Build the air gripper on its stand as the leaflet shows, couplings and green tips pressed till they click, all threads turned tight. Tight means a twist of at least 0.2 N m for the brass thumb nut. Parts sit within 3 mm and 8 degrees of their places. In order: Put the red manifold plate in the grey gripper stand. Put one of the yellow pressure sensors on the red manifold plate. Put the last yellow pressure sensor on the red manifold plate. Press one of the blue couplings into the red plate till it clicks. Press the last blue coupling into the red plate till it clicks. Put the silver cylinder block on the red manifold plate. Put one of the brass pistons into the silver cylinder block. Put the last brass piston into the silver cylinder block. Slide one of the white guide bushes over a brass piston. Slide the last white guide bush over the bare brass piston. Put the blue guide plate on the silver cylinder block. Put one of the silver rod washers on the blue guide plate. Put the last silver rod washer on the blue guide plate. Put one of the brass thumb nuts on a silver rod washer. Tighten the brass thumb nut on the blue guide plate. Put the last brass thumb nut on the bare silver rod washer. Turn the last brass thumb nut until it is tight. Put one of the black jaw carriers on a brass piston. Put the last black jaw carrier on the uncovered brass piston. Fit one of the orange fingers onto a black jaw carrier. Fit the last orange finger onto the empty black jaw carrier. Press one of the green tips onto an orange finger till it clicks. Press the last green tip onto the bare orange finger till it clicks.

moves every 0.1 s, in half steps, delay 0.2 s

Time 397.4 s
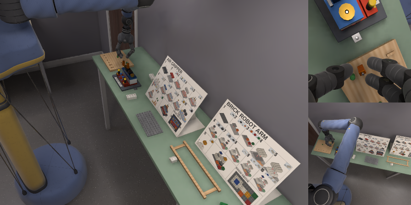C540 R449721648489599495401490508021t500478676i515521678m485521678e482586559

R494510511
hold
hold
R497498500
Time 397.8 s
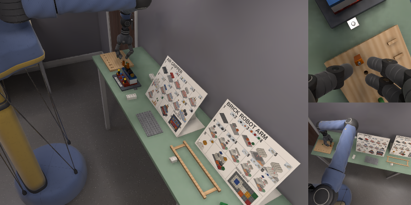C540 R447724652490599495401491509021t500478676i515521678m485521678e480589563

hold
R496508502500498500500
R496516502500494500500
R496518502
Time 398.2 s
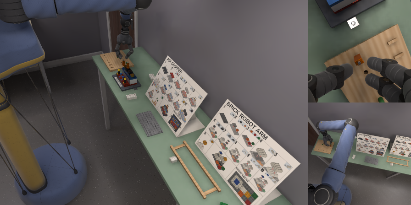C540 R447725653490599496401490508021t500478676i515521678m485521678e480589563

R497516500
R497524500
R497530500
R496520499
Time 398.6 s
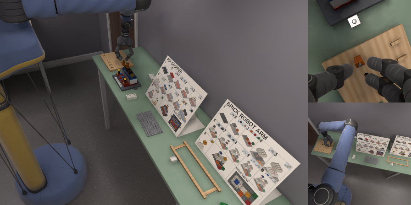C540 R447730653490599495401490506021t500478676i515521678m485521678e479592565

R497506500
hold
hold
Rt500503500i500496500m500495500
Rt500504500
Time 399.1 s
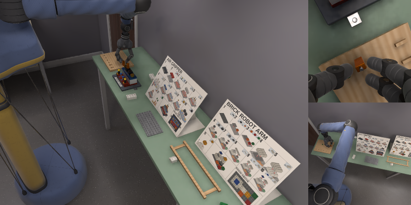C540 R447733653490599495401490506021t500478676i515521678m485521678e479595565

Ri500495500m500495500
Rt500504500i500495500m500494500
Rt500504500i500495500m500495500
Rt500504500i500495500m500494500
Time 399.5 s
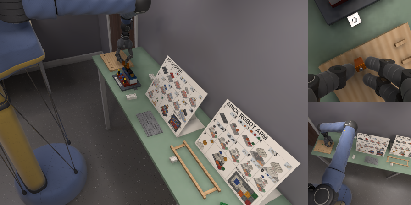C540 R447733653490599495401490506012t500482676i515517678m485515678e479595565

Rt500499500i500500499m500494500
Rt500501500i500498499m500499500
Rt500505498i500495498m500497498
Rt500511496i500491497m500495497
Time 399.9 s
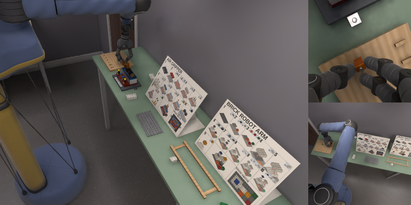C540 R447733653490599496401490506008t500482677i515516678m485509678e479595565

R498494499t500513495i500489496m500492496
R498476499i500488496m500494497e501482498
R497458498500496500500
R499446492503484500500i500486495
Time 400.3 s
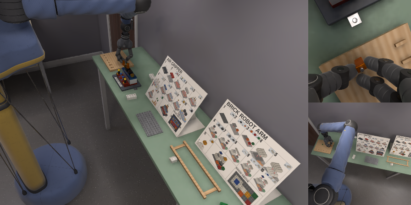C540 R447732653490599496401490506001t500486676i515516678m485503675e479593565

R501444483504468501500m500499500
R508438471507448501500
R508440461509430502500
R510440455510420503500e515432456
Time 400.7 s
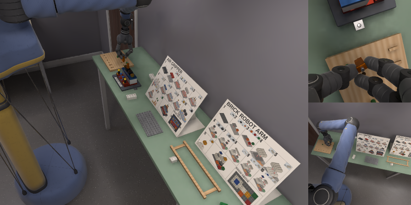C540 R448720649491600497402491482000t500487676i515516679m485502674e482583559

R513444451512416501500
R512448449510416500500
R513452444510414500500
R514454443511416499500e509446436
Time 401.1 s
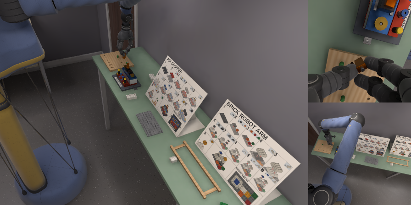C540 R451708638491600500432494427000t500487676i515516679m485502675e485568548

R516458441511416499500
R517462437510414497500
R517466437510416497500
R516472434510414497500e503462431
